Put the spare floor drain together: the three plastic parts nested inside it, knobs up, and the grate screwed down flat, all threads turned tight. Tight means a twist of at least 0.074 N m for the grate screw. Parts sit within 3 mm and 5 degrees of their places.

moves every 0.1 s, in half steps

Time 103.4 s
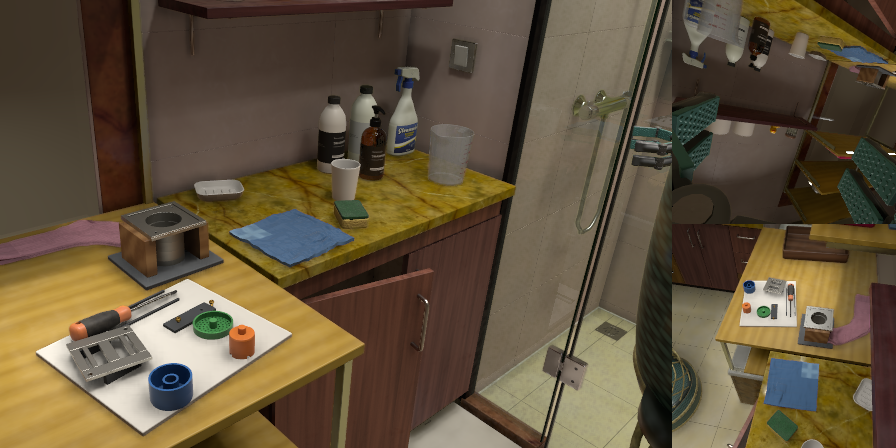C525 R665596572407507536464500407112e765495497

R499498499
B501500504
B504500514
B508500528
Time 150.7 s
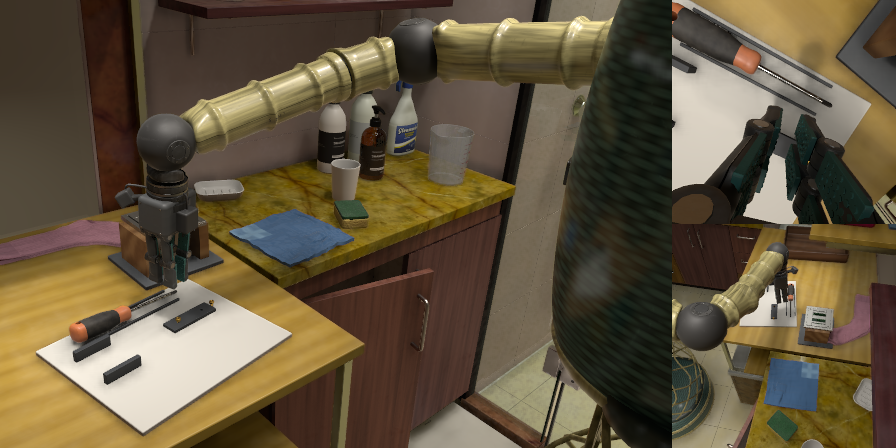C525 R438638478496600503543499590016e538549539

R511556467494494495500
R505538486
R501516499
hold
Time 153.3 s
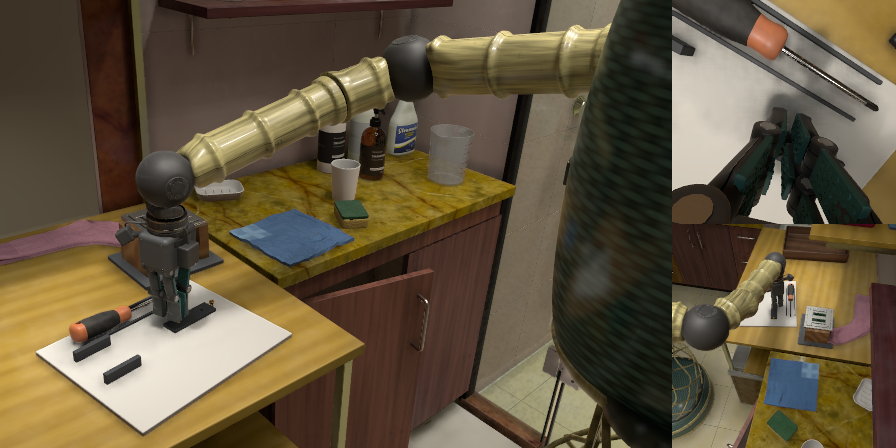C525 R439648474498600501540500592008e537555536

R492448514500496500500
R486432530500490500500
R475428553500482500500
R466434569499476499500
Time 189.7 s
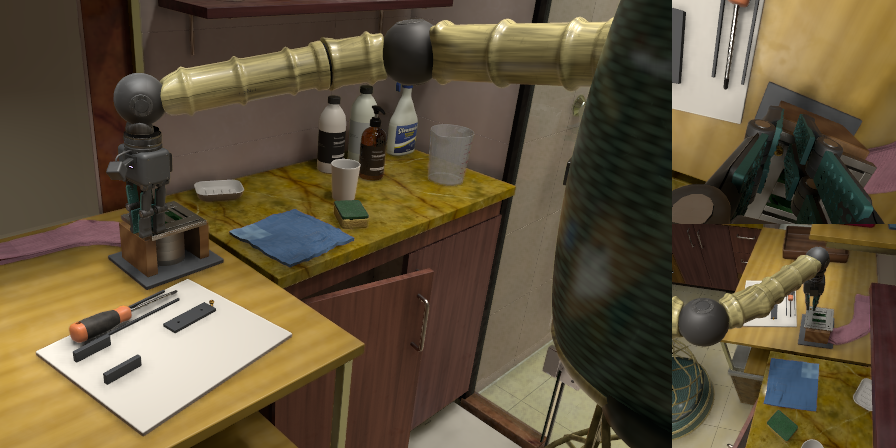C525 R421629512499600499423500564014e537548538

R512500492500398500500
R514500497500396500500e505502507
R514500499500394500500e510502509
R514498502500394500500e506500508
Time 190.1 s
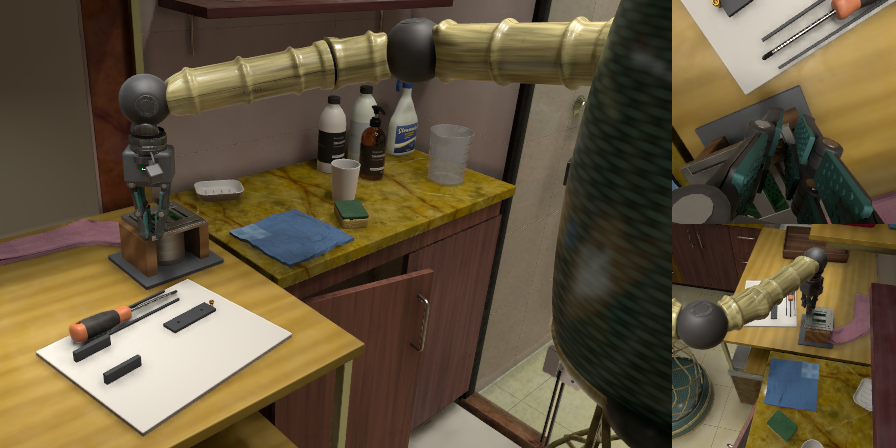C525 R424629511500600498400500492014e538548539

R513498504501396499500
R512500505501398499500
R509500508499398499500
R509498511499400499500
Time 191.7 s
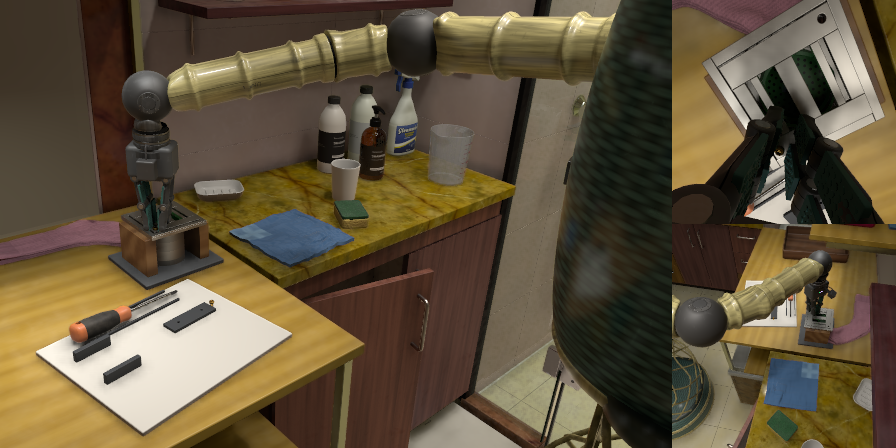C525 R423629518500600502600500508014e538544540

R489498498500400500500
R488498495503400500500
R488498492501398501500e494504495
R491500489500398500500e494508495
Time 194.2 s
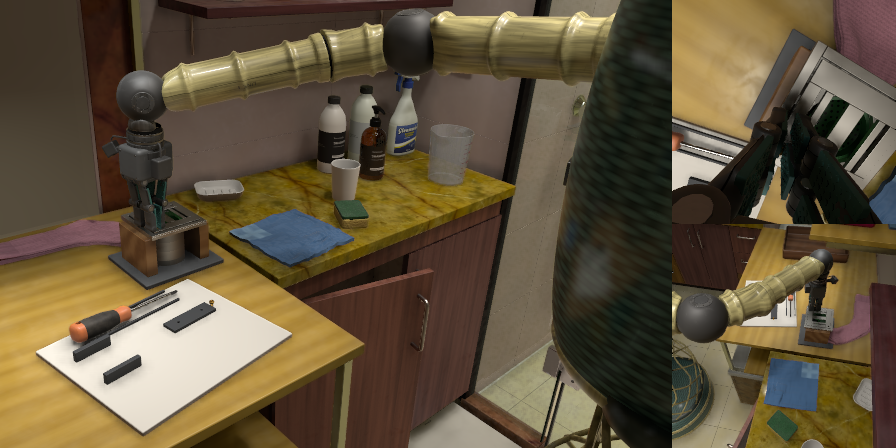C525 R421629517498600501563501578007e537545538

R512498511501604499500
R513498509501604499500
R513498507503604500500
R514500505500604500500e509504508
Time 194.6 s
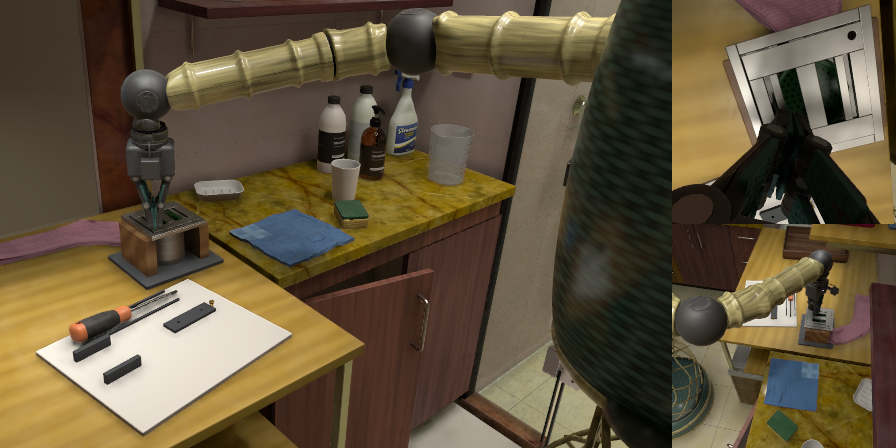C525 R423629518499600502598500522000e538544540

R513504501500590500500e506510505
R507502498500562500500
R504502496500536500500
R503502497500516500500
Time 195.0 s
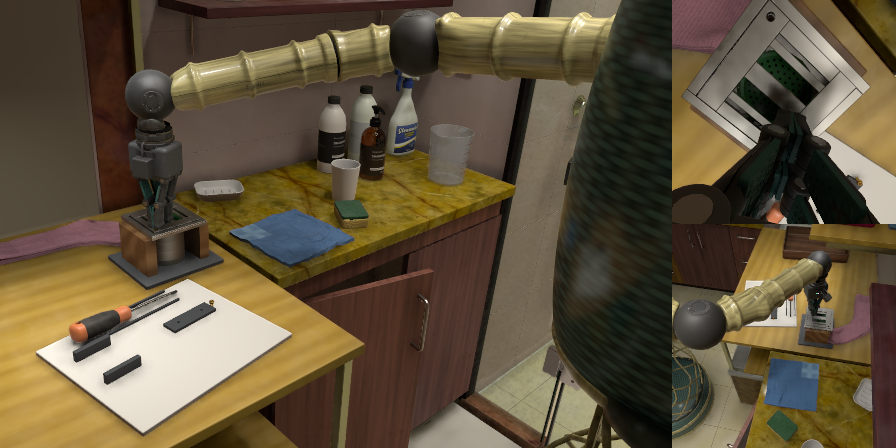C525 R425629519500600502593500463000e540545541

hold
hold
R500500500500500500500
hold
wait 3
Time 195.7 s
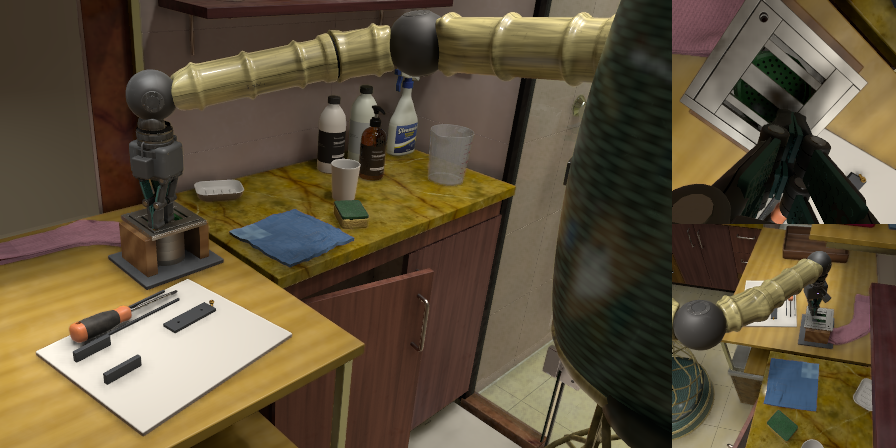C525 R425629519500600502592500461000e540545541

R499500499500500500508
hold
hold
R501500499
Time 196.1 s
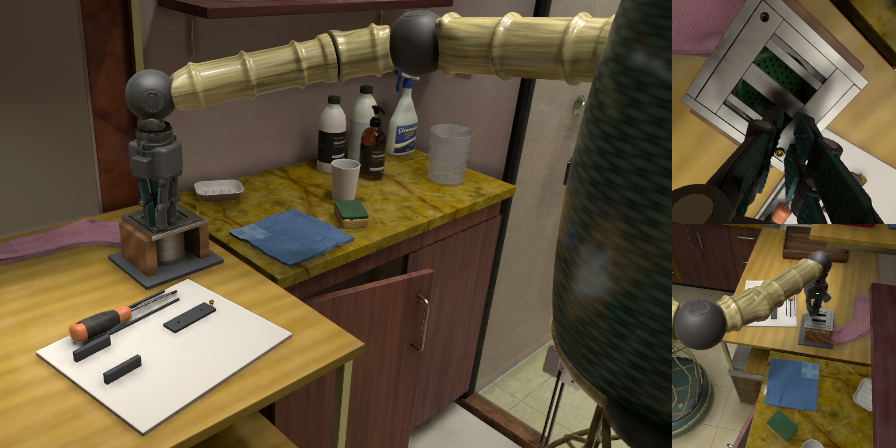C525 R425629519500600502592500461014e540545541

R501500499500496500500
R500498500500488500500
R497500500500476500500
R494500500501462499500
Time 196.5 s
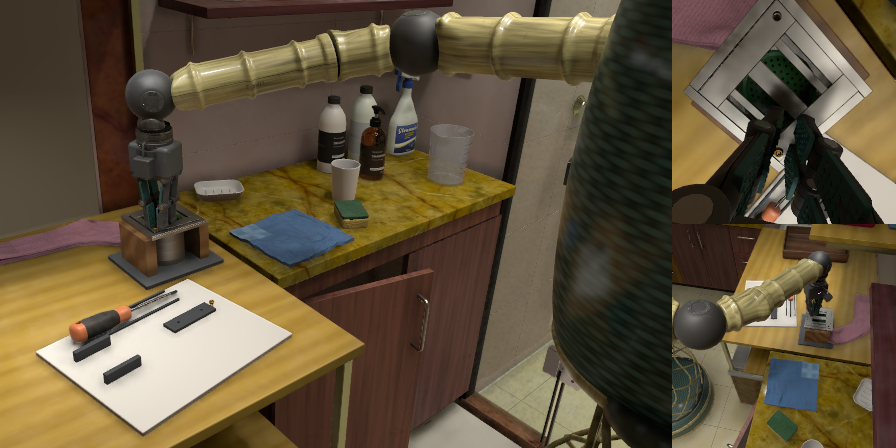C525 R425629519500600502596500473014e540545541

R494502500501454499500
R494502500500460500500
R496502502500470500500
R497502500500484500500
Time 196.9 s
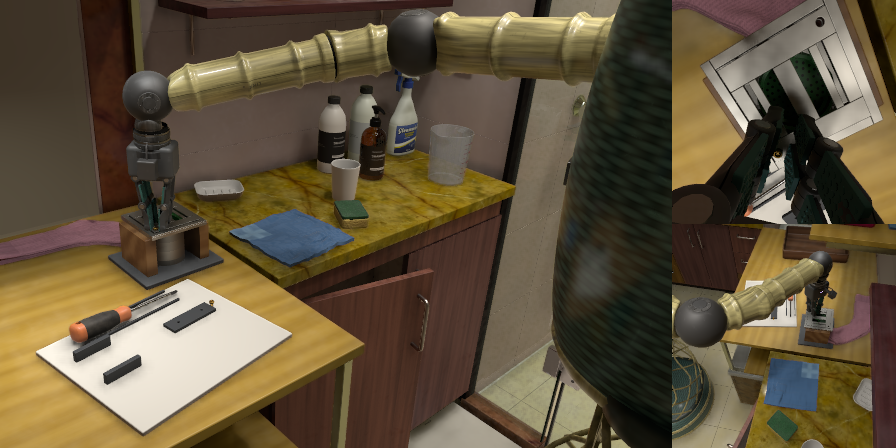C525 R424629519500600502600500500014e539545540

R500502500
hold
hold
R501502499500500500486
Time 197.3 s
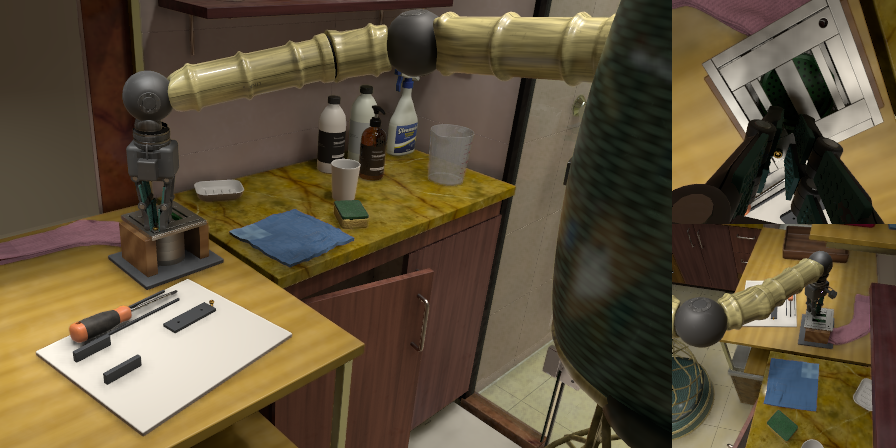C525 R424629519500600502600500501014e539545540

R500500497
hold
hold
hold
hold
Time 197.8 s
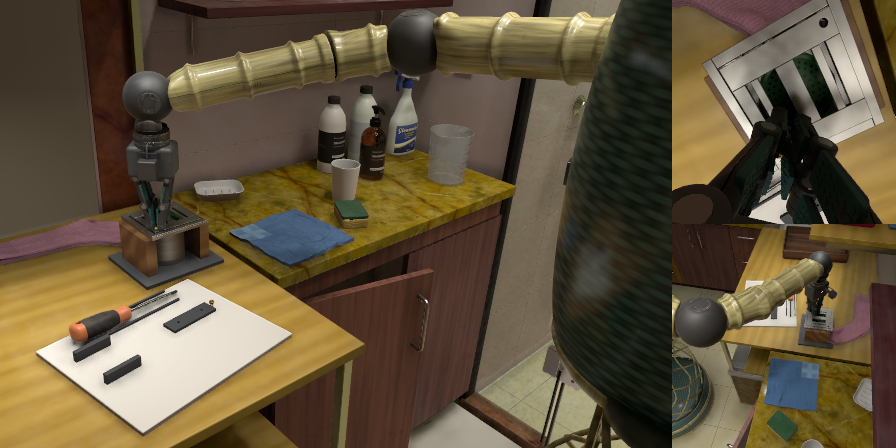C525 R424629519500600502600500501007e538545540

R501500499500512500500
R504500498500524500500
R504500498500530500500
R504500498500530500500
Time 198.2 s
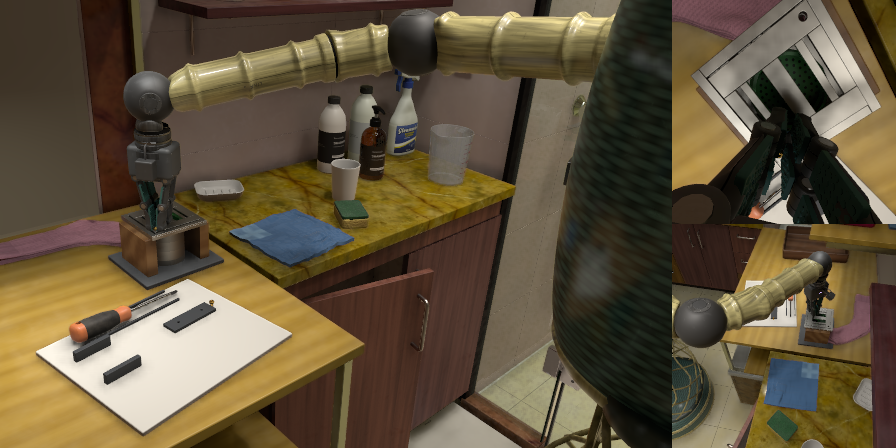C525 R424629519500600502599500484008e539544541

R500500500500498500500
hold
hold
hold
hold
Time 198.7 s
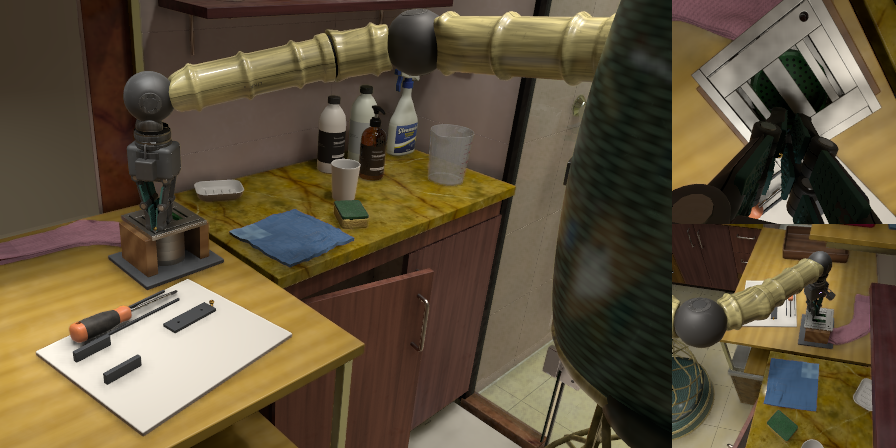C525 R424629519500600502599500487008e539544541

R501500499500514500500
R504502498500532500500
R507502495500552500500
R507502495500564500500
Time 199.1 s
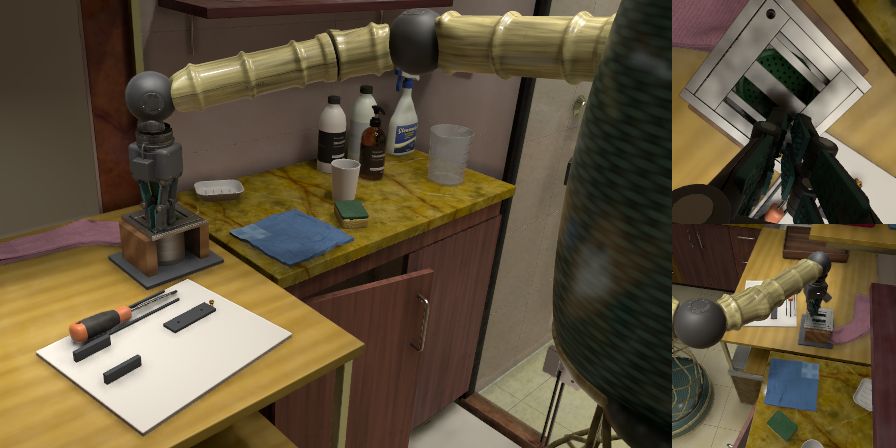C525 R425629518501600502592500460008e539544541

R508502494500572500500
R508502494500574500500
R507502493500572500500e503508503
R504502493500566500500
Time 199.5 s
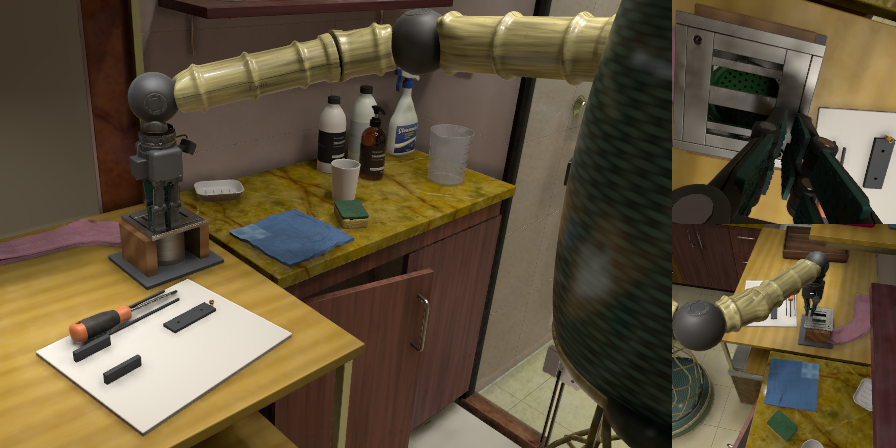C525 R427629517501600501560500420008e540544542

R503502494500554500500
R501502496500540500510
R500502497500522500508
hold
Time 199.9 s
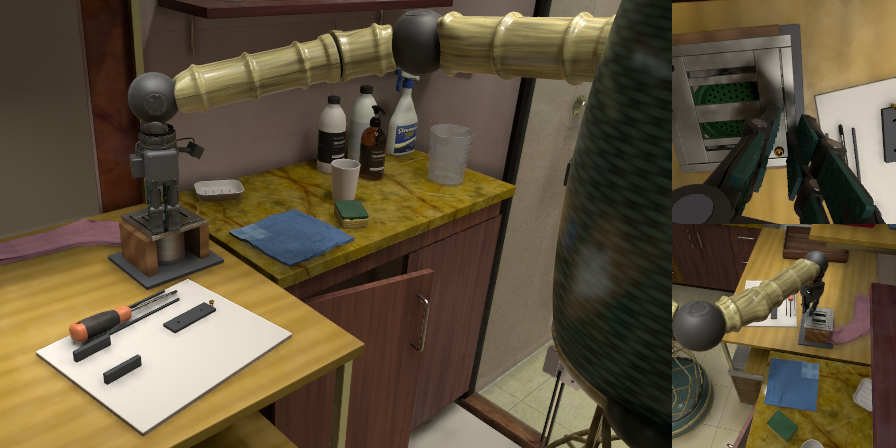C525 R427629516501600501539500408015e541545542

hold
hold
hold
R501490501
R504478498500498500500
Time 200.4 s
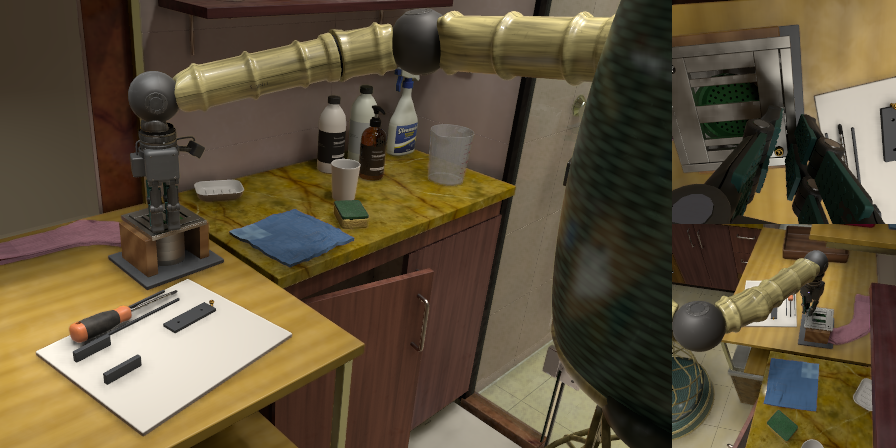C525 R427628516501600501539500408016e541544542

R517468488500488500500
R530468476500476500500
R540480469500458500500
R544498464499444499500
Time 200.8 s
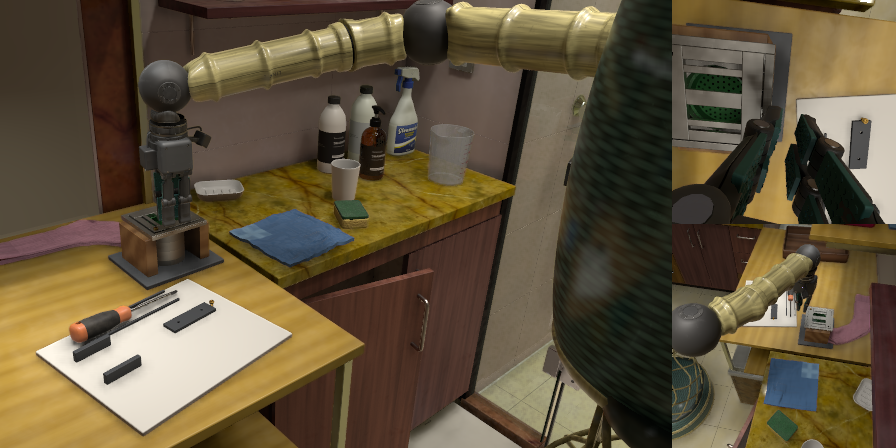C525 R434623511500600501559501419016e545540547

R544512464500438497500e522504518
R542518463501436499500e518512513
R540520463500436500500
R538522462499434499500
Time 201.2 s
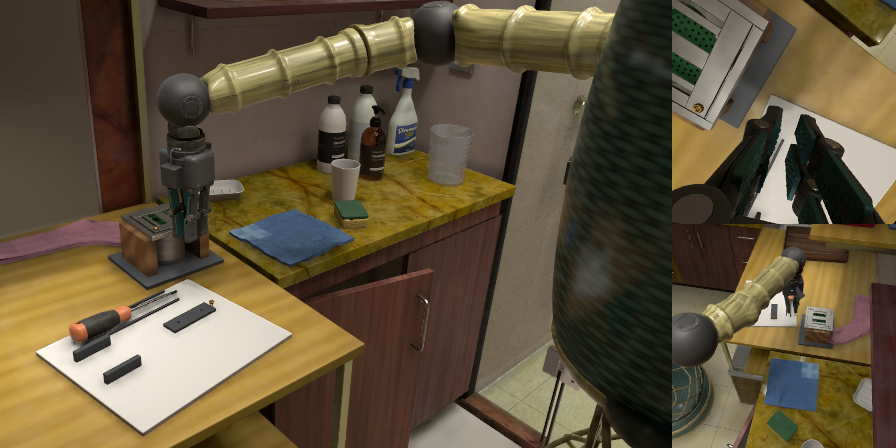C525 R443627503500600502590501456016e549541550

R535528462499434499500
R532530462500436500500
R531538463501436499500
R528544463501438499500
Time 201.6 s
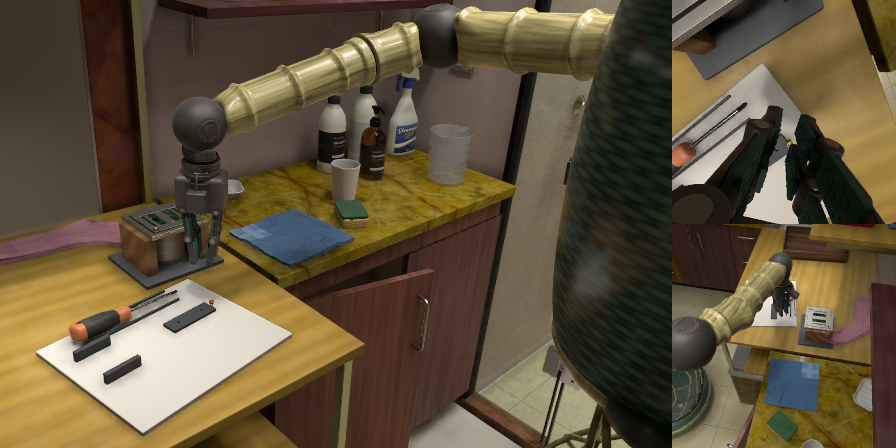C525 R450634495499600502600500503016e551543551

R524554468501450499500e501530496
R517560475500462500500
R511550485499478499500
R505532494
